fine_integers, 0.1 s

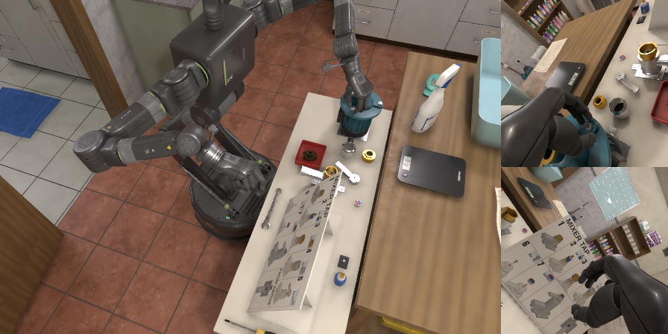R 385 -392 1072, 43 -20 -88, 86 41 32, 35, tips 15 22 125, 24 72 126, 6 72 125, -10 40 66, -21 39 60. L 485 151 976, -1 0 -100, -92 38 1, 20, tips 15 -29 125, 24 -64 125, 6 -65 125, -9 -39 65, -21 -39 59. Base. Camera 708 -831 1976, -33 46 -82, 85 53 -4
38524,-39169,107217,14877,22013,1042,3535,1501,2165,12457,2364,7210,12575,625,7190,12505,-979,4012,6619,-2111,3869,5974,48499,15126,97590,17463,-26090,-114,2049,1512,-2890,12472,2380,-6421,12547,607,-6458,12516,-943,-3921,6463,-2131,-3854,5871,0,0,0

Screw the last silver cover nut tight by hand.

38534,-39177,107220,14878,22018,1045,3559,1518,2115,12455,2362,7215,12573,622,7118,12499,-983,4018,6616,-2084,3863,5979,48556,15115,97548,23157,-21185,-110,2081,1517,-2897,12473,2382,-6411,12548,610,-6464,12515,-946,-3999,6473,-2125,-3863,5900,-2,3,-1
